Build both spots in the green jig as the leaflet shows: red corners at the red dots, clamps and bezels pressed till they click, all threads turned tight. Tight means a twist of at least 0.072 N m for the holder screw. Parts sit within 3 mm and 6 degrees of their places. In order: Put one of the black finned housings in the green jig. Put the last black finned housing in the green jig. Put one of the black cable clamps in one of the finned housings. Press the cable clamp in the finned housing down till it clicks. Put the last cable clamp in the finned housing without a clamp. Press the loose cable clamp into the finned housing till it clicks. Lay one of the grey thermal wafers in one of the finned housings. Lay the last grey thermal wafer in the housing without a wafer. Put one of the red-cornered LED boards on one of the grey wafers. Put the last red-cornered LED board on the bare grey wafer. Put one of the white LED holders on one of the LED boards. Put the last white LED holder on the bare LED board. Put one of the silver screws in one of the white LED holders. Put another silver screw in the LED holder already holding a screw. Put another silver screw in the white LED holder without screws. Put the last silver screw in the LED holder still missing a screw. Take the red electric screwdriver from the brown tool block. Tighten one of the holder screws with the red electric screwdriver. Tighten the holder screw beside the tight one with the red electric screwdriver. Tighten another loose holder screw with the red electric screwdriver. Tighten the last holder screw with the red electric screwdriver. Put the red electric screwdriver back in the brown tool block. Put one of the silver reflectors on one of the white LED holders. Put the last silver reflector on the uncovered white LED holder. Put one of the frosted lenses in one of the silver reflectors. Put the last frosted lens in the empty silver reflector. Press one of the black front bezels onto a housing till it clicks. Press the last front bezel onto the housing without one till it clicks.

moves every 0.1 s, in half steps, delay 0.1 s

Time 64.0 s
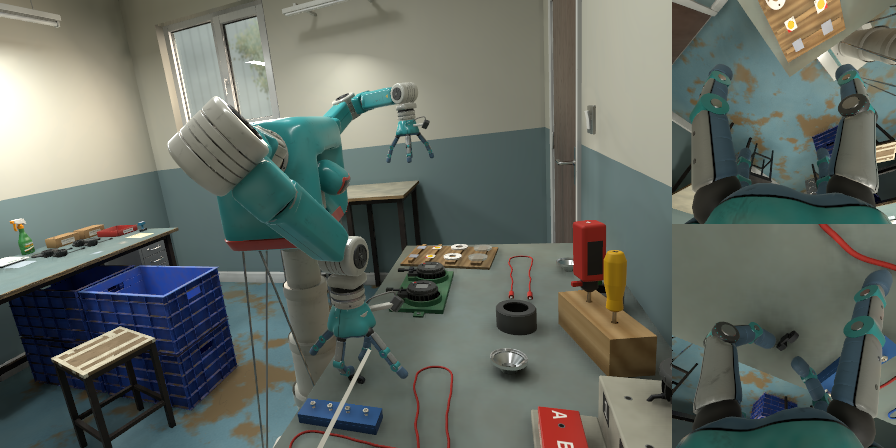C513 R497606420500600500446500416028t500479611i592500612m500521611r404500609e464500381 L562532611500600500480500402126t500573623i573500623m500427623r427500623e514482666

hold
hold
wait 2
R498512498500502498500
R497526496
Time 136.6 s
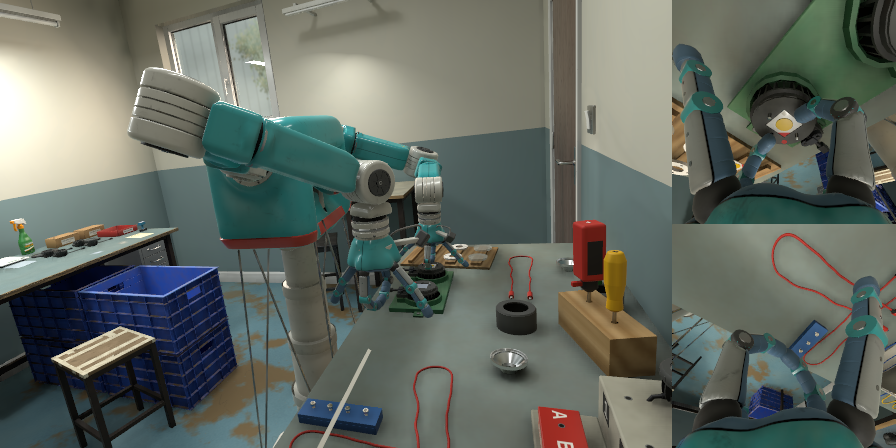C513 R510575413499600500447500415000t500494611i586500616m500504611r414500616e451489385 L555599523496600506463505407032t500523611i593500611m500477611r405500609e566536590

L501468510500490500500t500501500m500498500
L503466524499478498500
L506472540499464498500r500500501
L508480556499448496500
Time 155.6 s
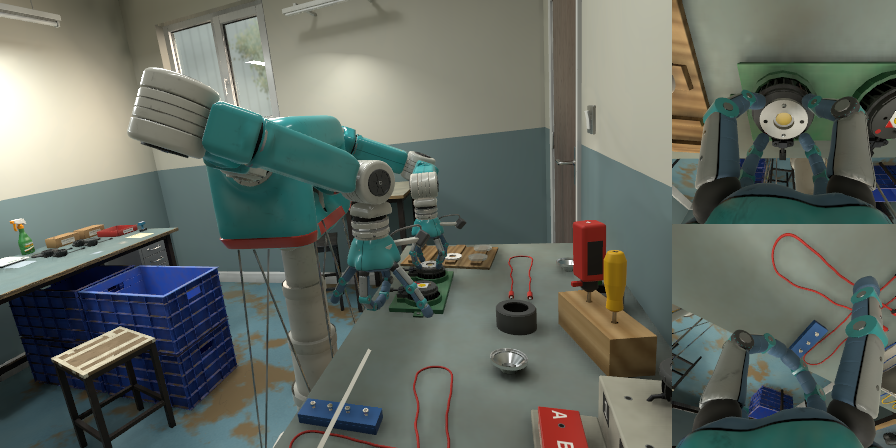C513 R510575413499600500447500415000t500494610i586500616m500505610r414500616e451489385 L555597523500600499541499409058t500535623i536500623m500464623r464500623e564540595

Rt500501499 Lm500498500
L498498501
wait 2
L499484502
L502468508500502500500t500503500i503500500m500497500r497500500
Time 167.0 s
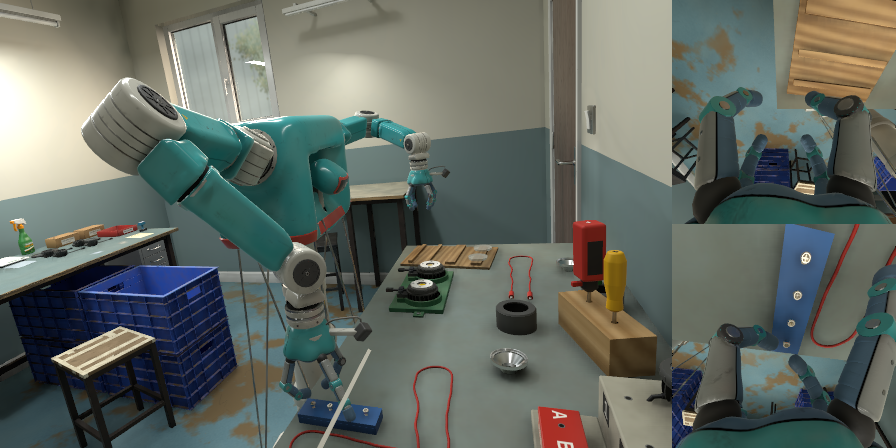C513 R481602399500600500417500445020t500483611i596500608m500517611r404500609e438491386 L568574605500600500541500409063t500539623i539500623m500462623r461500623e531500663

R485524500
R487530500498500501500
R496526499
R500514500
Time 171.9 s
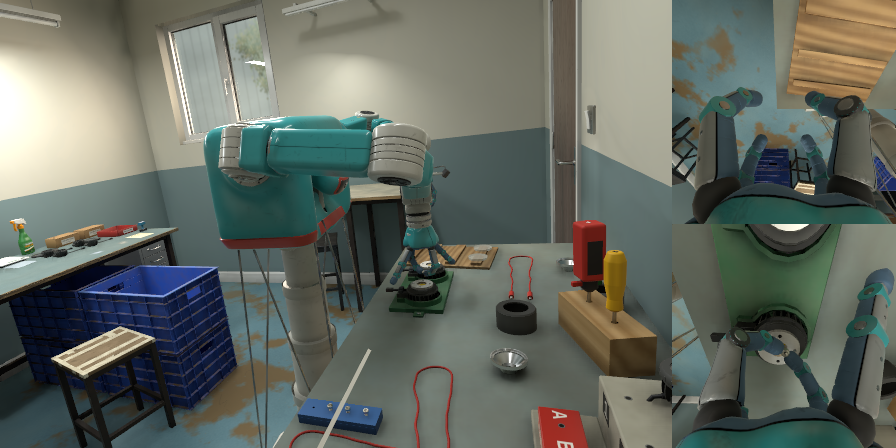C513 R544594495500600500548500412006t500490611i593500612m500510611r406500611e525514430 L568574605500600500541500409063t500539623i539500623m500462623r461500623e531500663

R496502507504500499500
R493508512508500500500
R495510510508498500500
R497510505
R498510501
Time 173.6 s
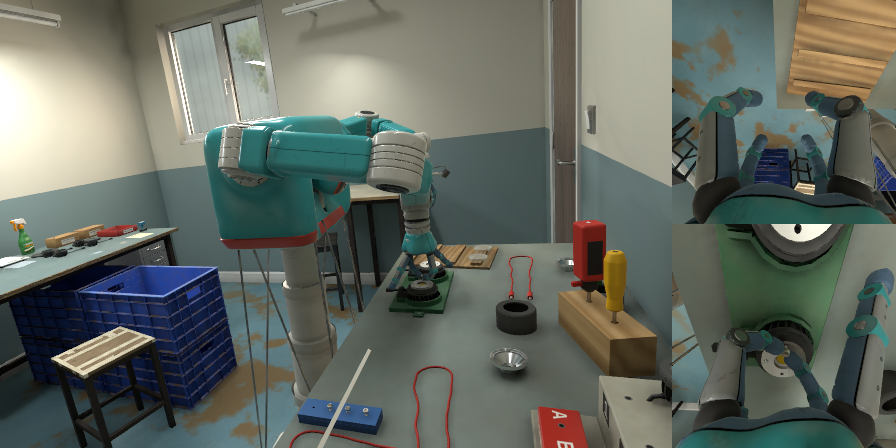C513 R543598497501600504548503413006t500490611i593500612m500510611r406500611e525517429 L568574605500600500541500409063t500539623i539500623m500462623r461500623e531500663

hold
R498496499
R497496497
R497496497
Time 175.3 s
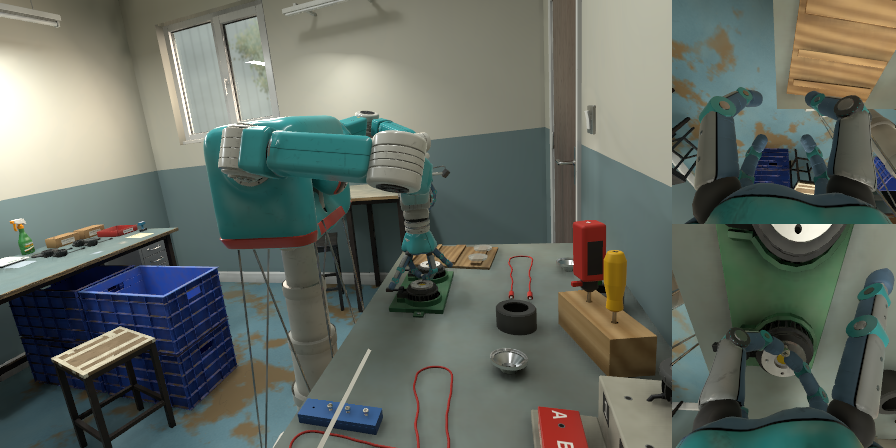C513 R543598497501600504548503413006t500490611i593500612m500510611r406500611e525517430 L568574605500600500541500409063t500539623i539500623m500462623r461500623e531500663

R500502500e500502500
Re500502500
Ri501500499
Rt500501500
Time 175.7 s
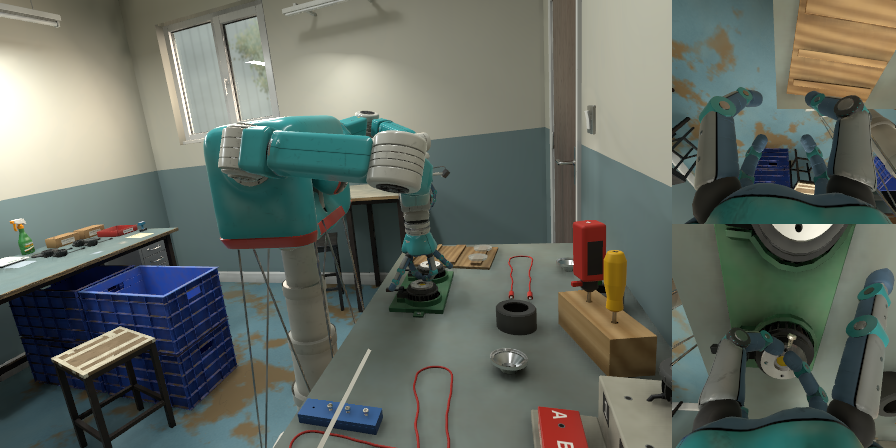C513 R543599497501600504548503413005t500491611i593500612m500509610r406500611e525517430 L568574605500600500541500409063t500539623i539500623m500462623r461500623e531500663

R498498501t500503501i503500497m500498501r497500497
Rt500504501m500496501
Rt500505501
Rt500501500m500499500r498500498
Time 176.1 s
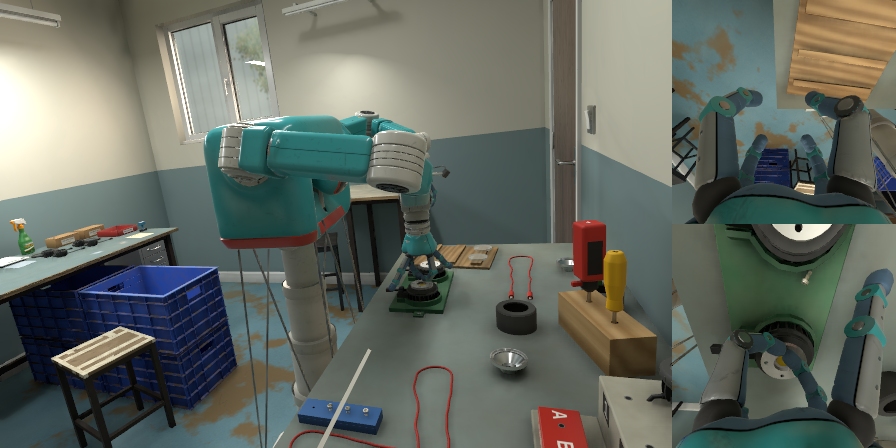C513 R543599497501600504548503413000t500494612i593500612m500506612r406500611e525517430 L568574605500600500541500409063t500539623i539500623m500462623r461500623e531500663

Rt500502498i503500498m500498498r499500499
R500494500t500502498i502500498m500497498
R501480502i501500499r499500499
R507466508503498495500m500498499r498500498
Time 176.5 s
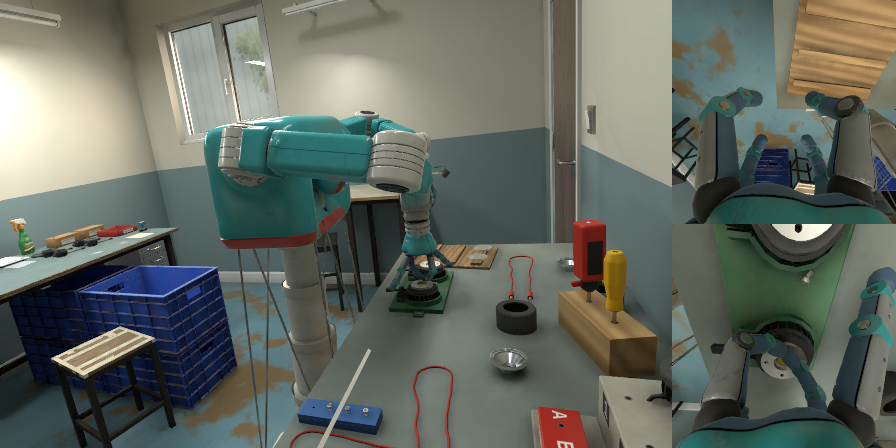C513 R543597497501600504548503413000t500495611i594500610m500506611r407500612e525516430 L568574605500600500541500409063t500539623i539500623m500462623r461500623e531500663

R521456527507496483500t500497500i501500499m500502500r497500497
R537452547514494471500t500491500i502500499m500508500
R554452569522492460500t500488501i502500498m500511500
R564458581524490455500t500491500
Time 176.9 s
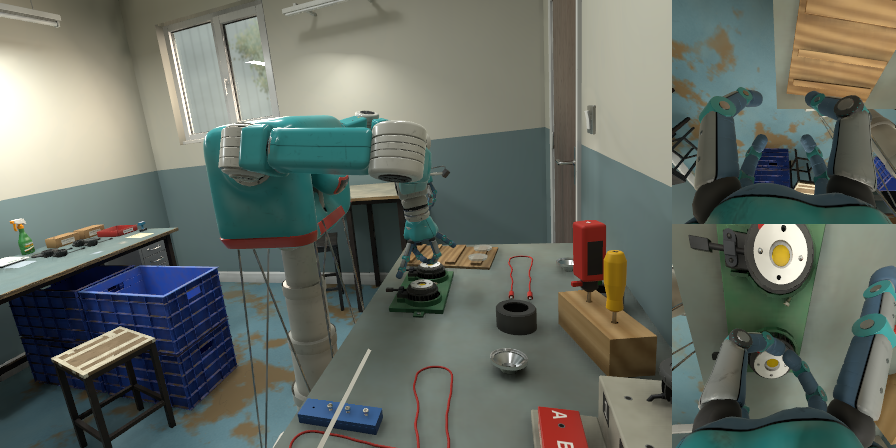C513 R549589505516598512552502415006t500490611i596500609m500509611r408500612e526513430 L568574605500600500541500409063t500539623i539500623m500462623r461500623e531500663

R566472582526490453500i501500499
R559492572525492459500i503500497
R538518549517494472500i503500497
R520536525510496484500
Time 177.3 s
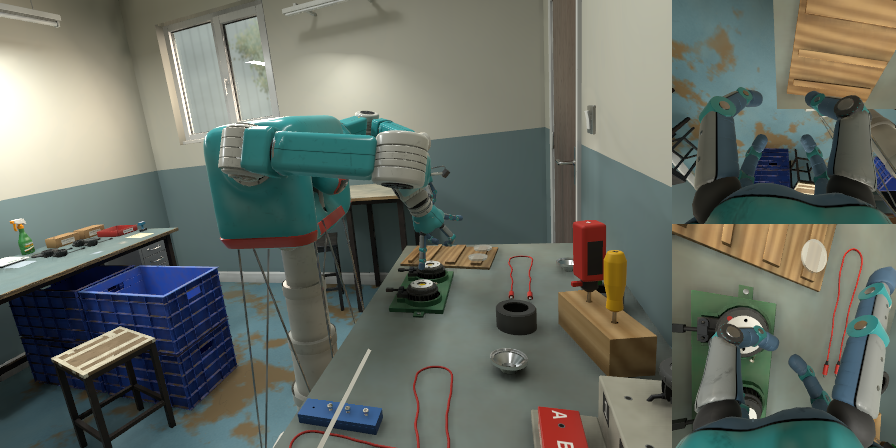C513 R563585521543585531558501418020t500484611i594500610m500517611r408500612e527517436 L568574605500600500541500409063t500539623i539500623m500462623r461500623e531500663

R507540510504498493500i503500497
R501536502
R498528499
R499518498
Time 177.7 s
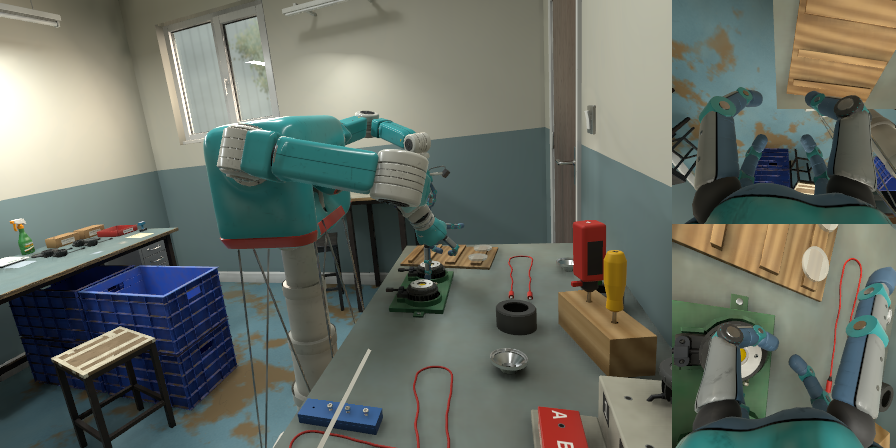C513 R565594524546582533559500419020t500483611i594500610m500517611r408500612e526526438 L568574605500600500541500409063t500539623i539500623m500462623r461500623e531500663

R501512498
R506508498
R511502497
R513498494r495500496
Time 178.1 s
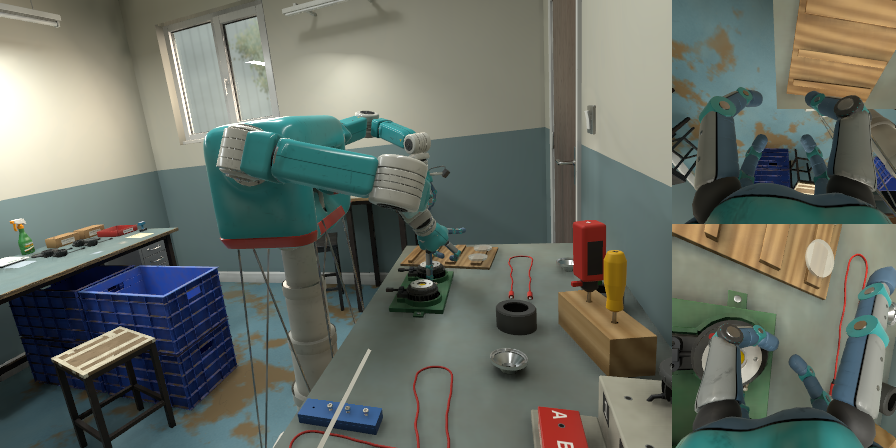C513 R566596523546582533559500419020t500483611i594500610m500517611r407500611e526527439 L568574605500600500541500409063t500539623i539500623m500462623r461500623e531500663

R515498494
R514498492r495500496
R514498492r495500496
R514498492r497500497
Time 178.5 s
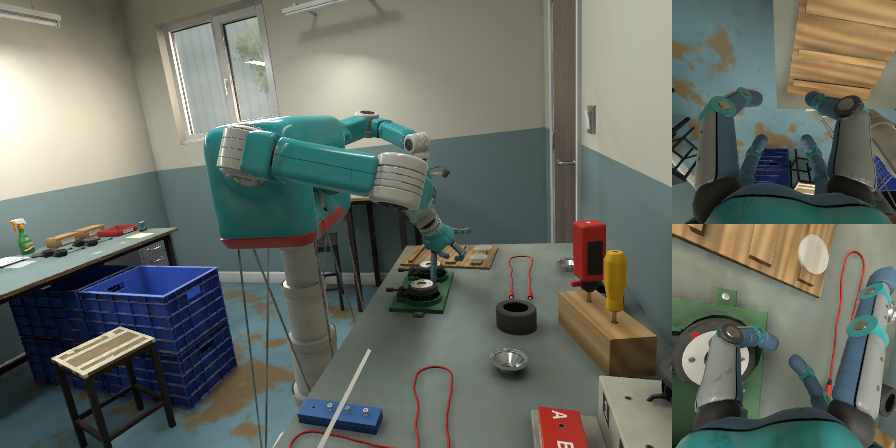C513 R569596522546582533559500419020t500483611i594500610m500517611r404500608e526527438 L568574605500600500541500409063t500539623i539500623m500462623r461500623e531500663

R512498492r498500498
R512498490r498500498
R512496490
R510492491r499500498
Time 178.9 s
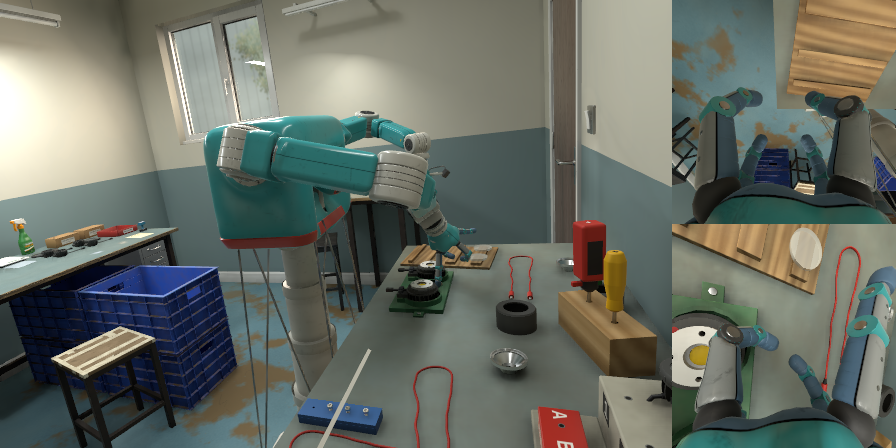C513 R573596519547582533559500419020t500483611i595500610m500517611r401500606e526525437 L568574605500600500541500409063t500539623i539500623m500462623r461500623e531500663

R505478496r502500502
R502466499
R500462500e505472494
R498470501r501500501e506472498
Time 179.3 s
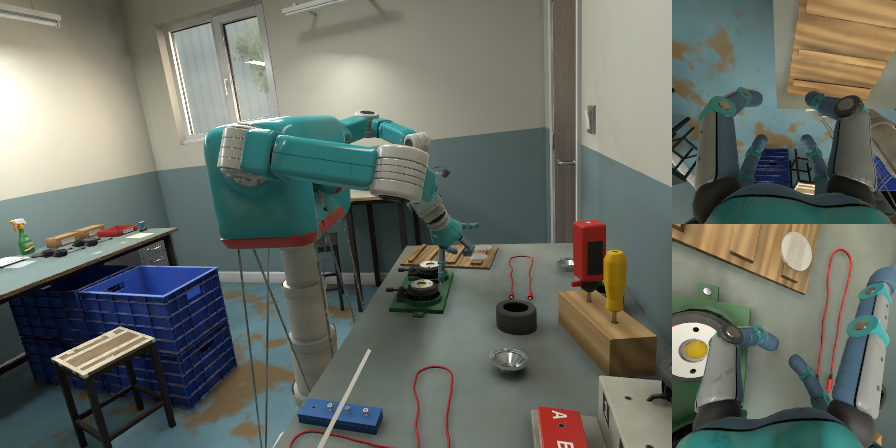C513 R574590519547582533559500419020t500483611i595500610m500517611r403500608e526521436 L568574605500600500541500409063t500539623i539500623m500462623r461500623e531500663

R498482501e501488498
Re500498500
hold
hold
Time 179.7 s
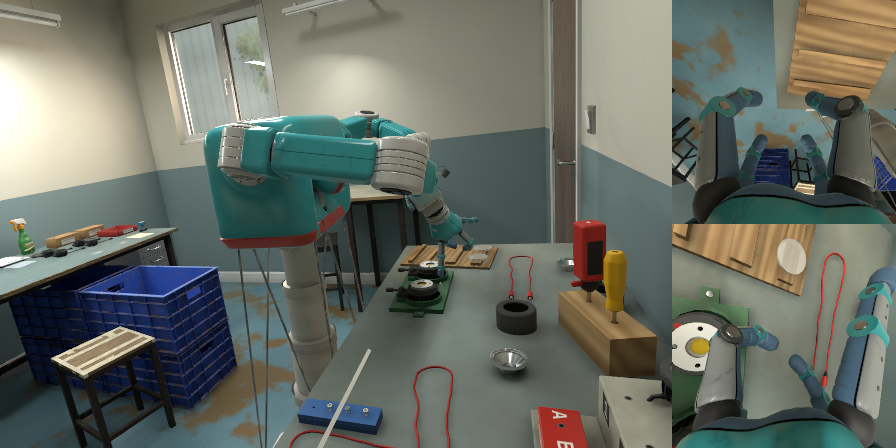C513 R574588519547582533559500419020t500483611i595500610m500517611r404500608e527519436 L568574605500600500541500409063t500539623i539500623m500462623r461500623e531500663

hold
Rt500499501i501500499m500501501
Rt500491507i497500502m500509507r504500504
Rt500473513i489500507m500528514r512500509
Rt500457513i483500511m500546513r519500513
Rt500455505i483500509m500546505r520500511
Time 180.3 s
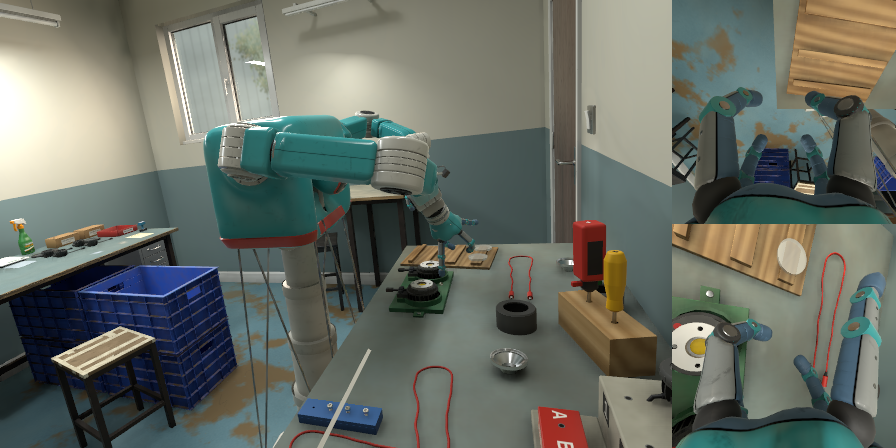C513 R574588519547582533559500419067t500460624i583500619m500540625r413500616e527519436 L568574605500600500541500409063t500539623i539500623m500462623r461500623e531500663

Rt500468499i489500505m500533498r514500507
Ri496500501
Ri501500498
Ri503500497
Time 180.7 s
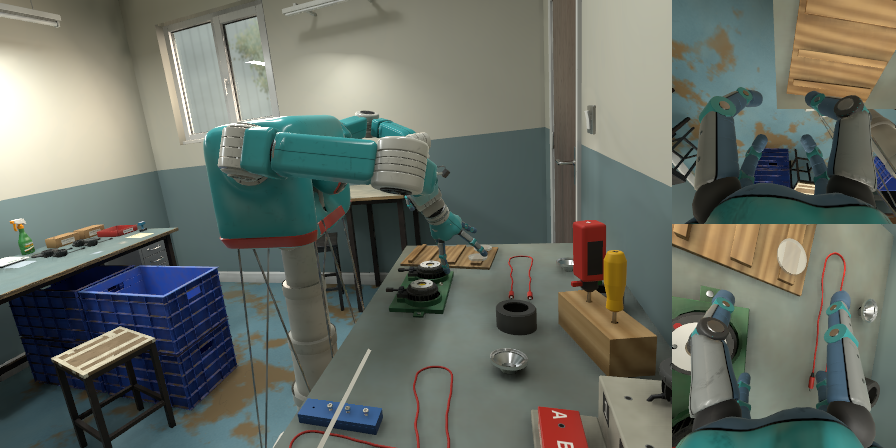C513 R573588519547582533559500419126t500428623i569500626m500572623r427500623e527519436 L568574605500600500541500409063t500539623i539500623m500462623r461500623e531500663

Rt500506500i498500497m500495500r507500500
R498494501t500513500i491500497m500488500r513500500
R498490499499500502500r512500500
R495490497499498502500t500509500i492500499m500490500r511500500
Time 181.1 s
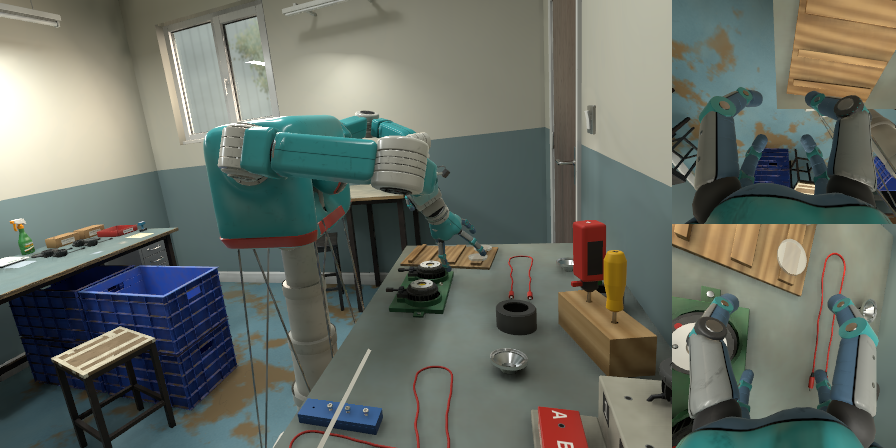C513 R573588519546582533559500419110t500439623i562500624m500562624r438500623e527519436 L568574605500600500541500409063t500539623i539500623m500462623r461500623e531500663

R495490497497496503500t500506500i490500500m500490500r512500500
R493492496495496506500t500505500i488500500m500489500r512500500
R492494494496494507500t500505500i489500500m500489500r512500500
R492496494494494508500t500506500i489500500m500489500r512500500
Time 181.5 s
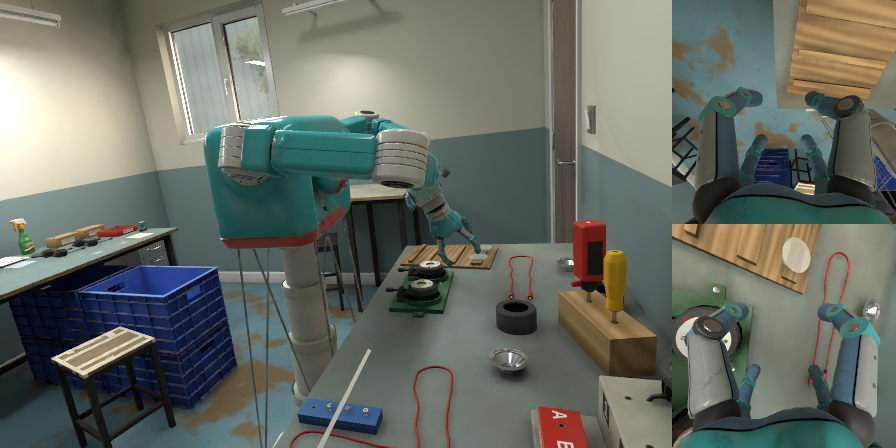C513 R572587518542585533562500421092t500446624i550500623m500551624r451500623e527516436 L568574605500600500541500409063t500539623i539500623m500462623r461500623e531500663

R491496492492494509500t500507500i488500500m500489500r512500500
R488498493491492511500t500508500i488500500m500489500r512500500
R485500492491490511500t500508500i488500500m500488500r512500500
R484500490491490511500t500508500i488500500m500488500r512500500
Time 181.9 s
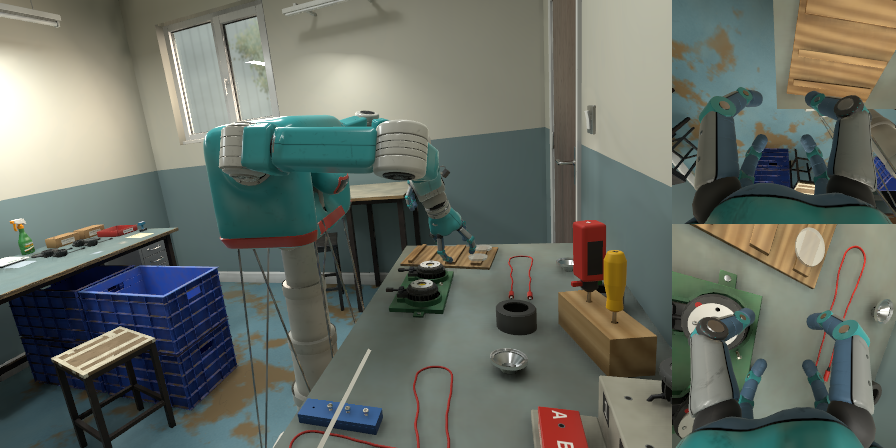C513 R570587516533590529566500425071t500454624i537500624m500539624r464500623e528512437 L568574605500600500541500409063t500539623i539500623m500462623r461500623e531500663

R484502488489490514500t500511500i487500500m500487500r512500500
R482504489488488514500t500512500i487500500m500487500r512500500
R482506489486488515500t500513500i488500500m500487500r511500500
R482508489485488513500t500513499i494500499m500493499r506500499
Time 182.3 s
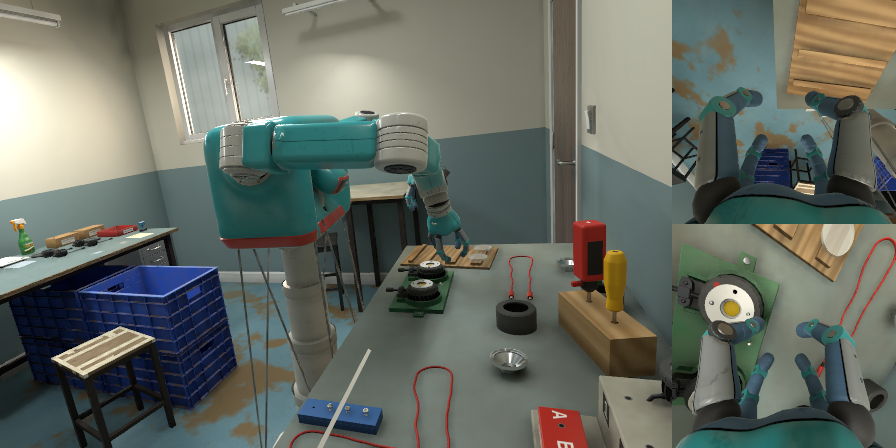C513 R566588513522595523572500431043t500468624i523500624m500524624r477500624e529510439 L568574605500600500541500409063t500539623i539500623m500462623r461500623e531500663

R482508489485488513500t500513499i495500499m500494499r505500499
R483510491485488513500t500502499i495500498m500495498r504500498
R483512491485488513500t500499500i499500500m500499500r501500500
R482512489487488512500t500501500m500499500
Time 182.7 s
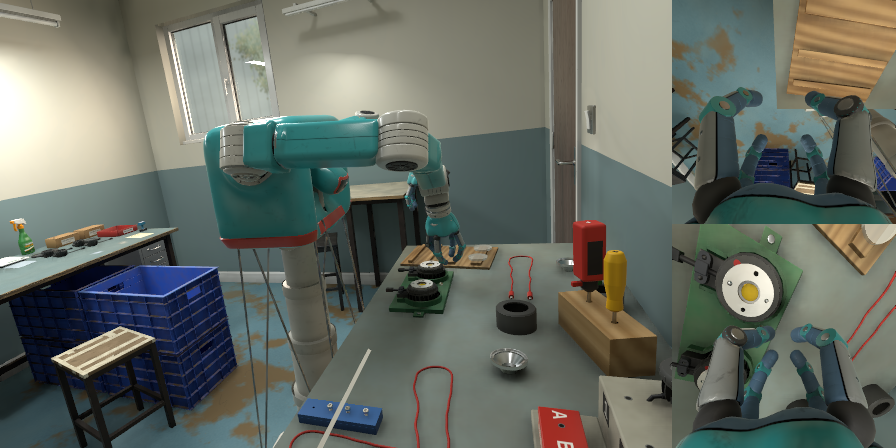C513 R562591511511598514578500438030t500475623i518500622m500518623r482500622e530509442 L568574605500600500541500409063t500539623i539500623m500462623r461500623e531500663

R483514491486488510500i499500500m500499500r501500500
R485514492486490508500
R486516494488492508500t500504500i499500500m500499500r500500501
R489518493490494507500t500501500i498500500m500498500r501500500
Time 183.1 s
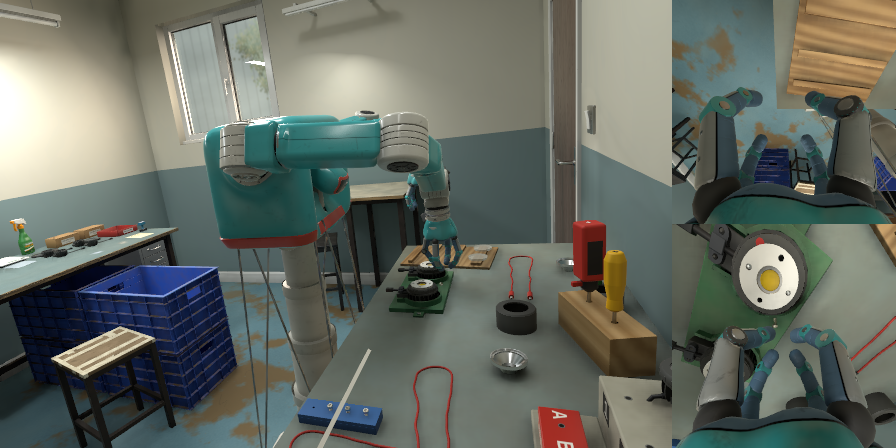C513 R559594509504600506583500444026t500478623i518500623m500518623r482500622e530510445 L568574605500600500541500409063t500539623i539500623m500462623r461500623e531500663

R489518493492494507500i501500500m500500501r499500500
R493516496495494504500t500501499i498500499m500498499r502500499
R495514497496496501500r502500499
R498512499t500500501i501500501m500501500r499500501
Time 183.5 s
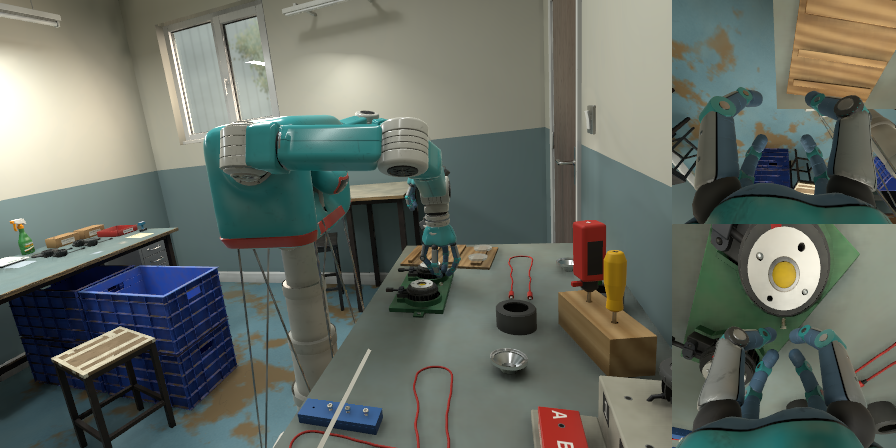C513 R557599508500600501585500447023t500480622i517500622m500517623r483500622e531512447 L568574605500600500541500409063t500539623i539500623m500462623r461500623e531500663

R498510501t500500501i499500500m500499500r501500500
R498508501
R498504501t500501500i501500500m500501500r499500500
Rt500502500m500502501
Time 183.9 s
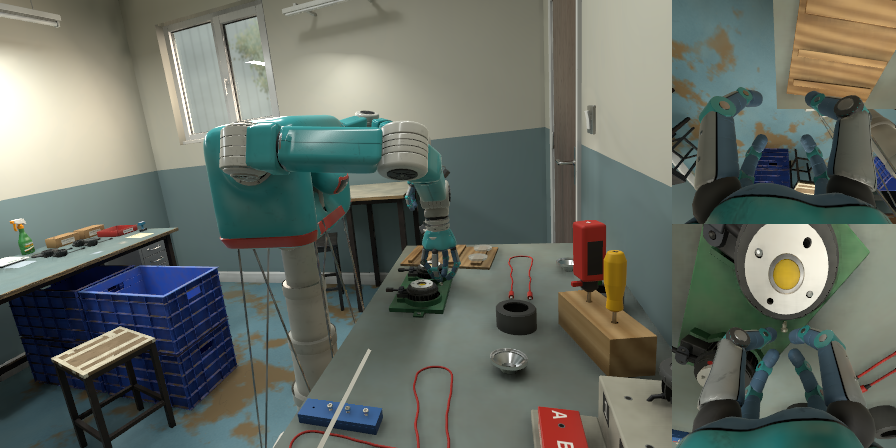C513 R557601507500600500585500447022t500480623i516500622m500516622r483500623e531514448 L568574605500600500541500409063t500539623i539500623m500462623r461500623e531500663

Ri502500501
Rt500501500
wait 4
R498502499500506500500
R498508499501512502500
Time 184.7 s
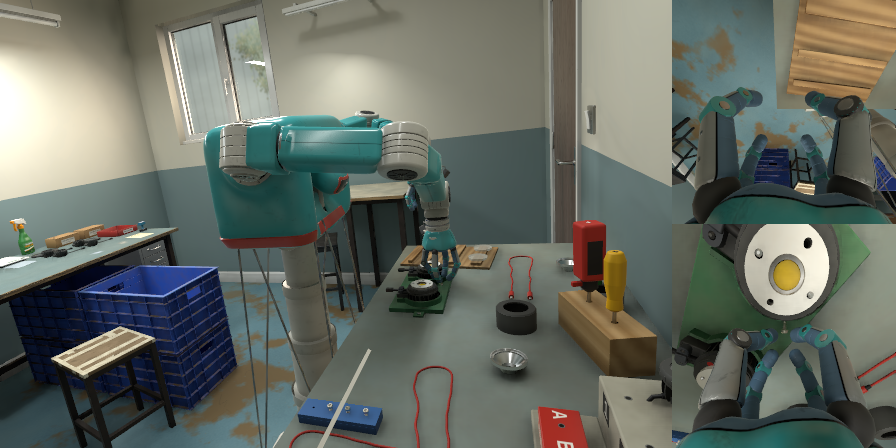C513 R557602507500600500584500446023t500482623i518500623m500518623r482500623e531514448 L568574605500600500541500409063t500539623i539500623m500462623r461500623e531500663

R498514499501512502500
R498514501500508500500
R498514501
R498512501
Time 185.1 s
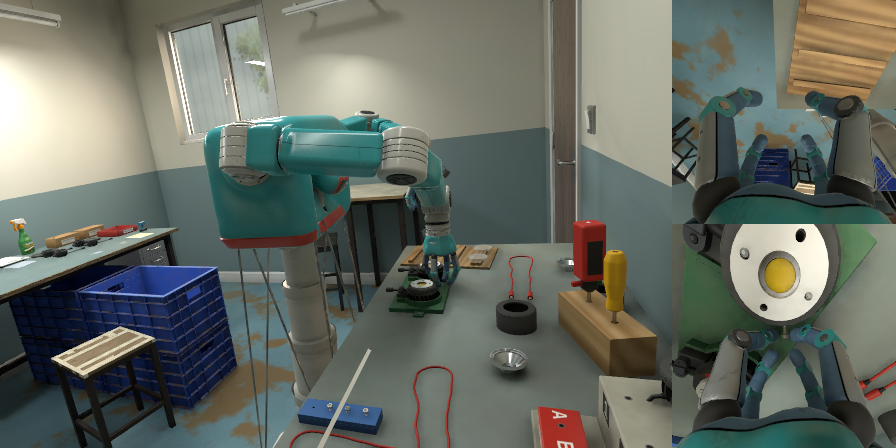C513 R557605507500600500581501441023t500482623i518500623m500518623r482500623e530516449 L568574605500600500541500409063t500539623i539500623m500462623r461500623e531500663

R498506501
hold
R498500499
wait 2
R498498499
R498496499t500504500i496500500m500496500r504500500
Rt500505500i495500500m500495500
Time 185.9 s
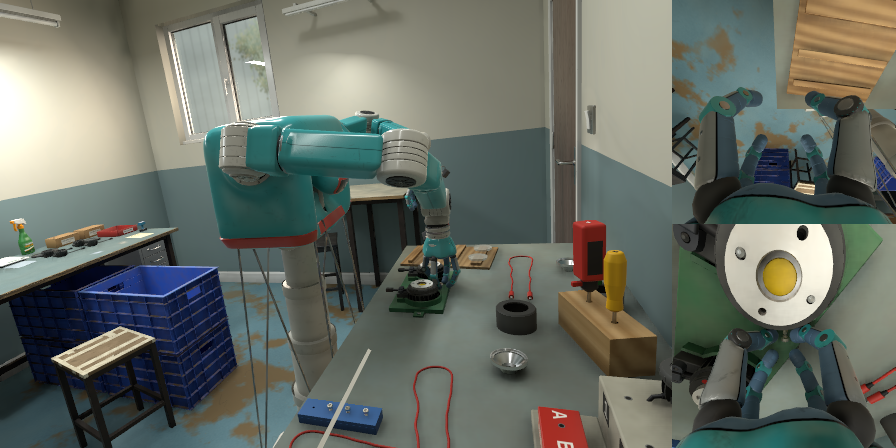C513 R557606507500600500581500441022t500482623i518500623m500518623r482500623e530518449 L568574605500600500541500409063t500539623i539500623m500462623r461500623e531500663

Rr504500500
Rt500502499i496500498m500495498r504500499
Rt500503498i494500497m500494497r505500498
R500496500500496500500t500504499r505500498
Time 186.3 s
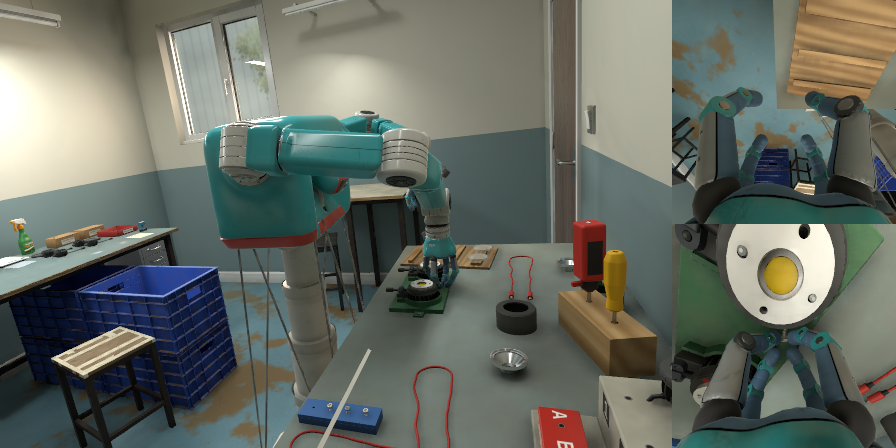C513 R557606507500600500581500441013t500486623i514500623m500513623r486500623e530517449 L568574605500600500541500409063t500539623i539500623m500462623r461500623e531500663

R499496498500492500500t500503499i497500499
R499498498500490500500i498500499
R499498498500490500500i498500500m500499500
R501498498500490500500
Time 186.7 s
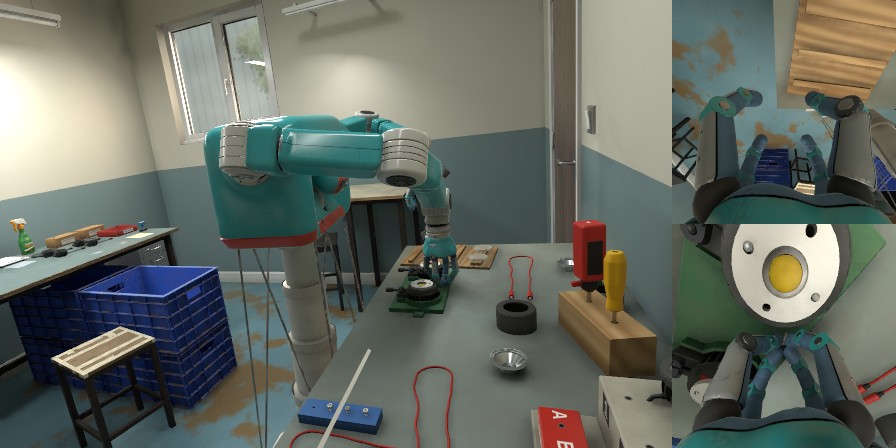C513 R557606507500600500584500445006t500489622i511500621m500509621r490500621e530517449 L568574605500600500541500409063t500539623i539500623m500462623r461500623e531500663

R501498498500490500500
R499498498500490500500t500501500m500499500
R499498496500490500500
R499498496500488500500i498500499
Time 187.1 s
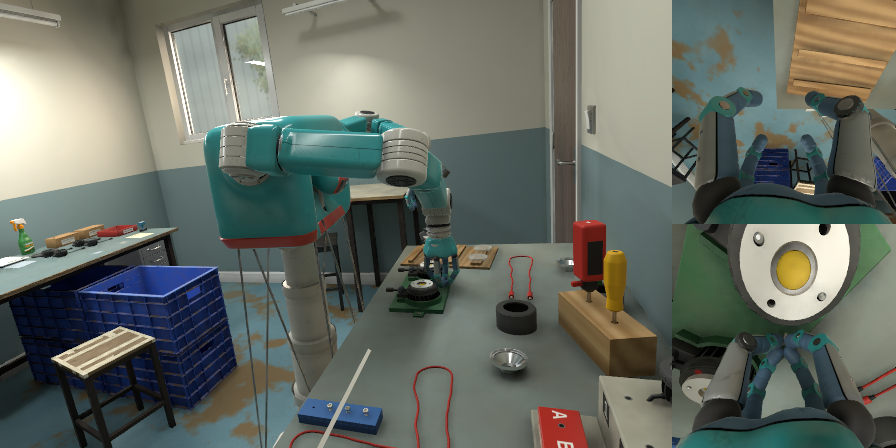C513 R557606506500600500588501452005t500489622i510500622m500508621r490500621e530517448 L568574605500600500541500409063t500539623i539500623m500462623r461500623e531500663

R499498498500488500500i499500499
R499498498500490500500i499500500m500501501r499500501
R501498498500490500500t500499500i500500501
R501498498500490500500
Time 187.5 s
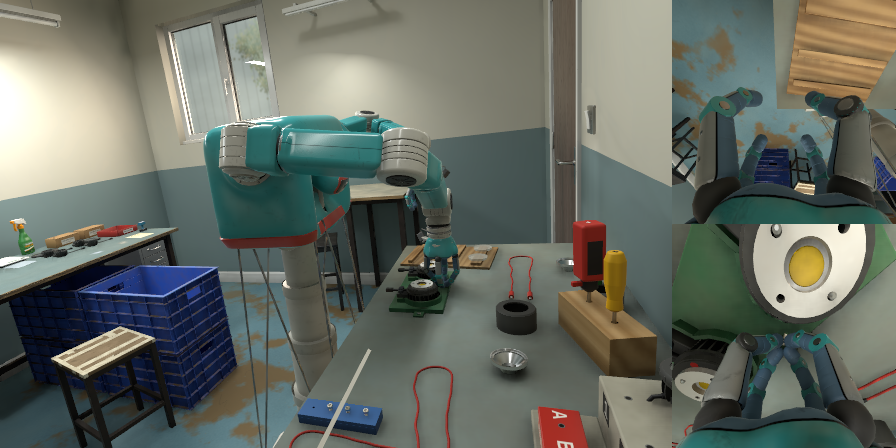C513 R557606506500600500592500460006t500490622i510500622m500509622r490500621e530517448 L568574605500600500541500409063t500539623i539500623m500462623r461500623e531500663

R499498498500490500500m500501500r499500500
R499498498500490500500i501500500
R499498498500490500500
R499498498500490500500t500500501m500501501r499500501
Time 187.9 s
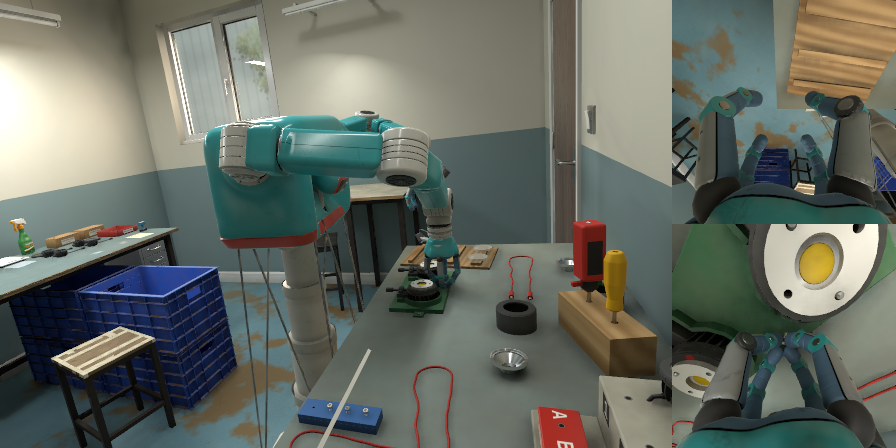C513 R558606505500600500594500467008t500488622i511500623m500509622r489500622e530517447 L568574605500600500541500409063t500539623i539500623m500462623r461500623e531500663

R499498498500490500500t500501500i500500499
R499498498500490500500t500502499i497500498m500498499r502500499
R499498498500490500500t500502499i498500499m500498499r502500499
R500498500500490500500t500501500i499500500m500499499
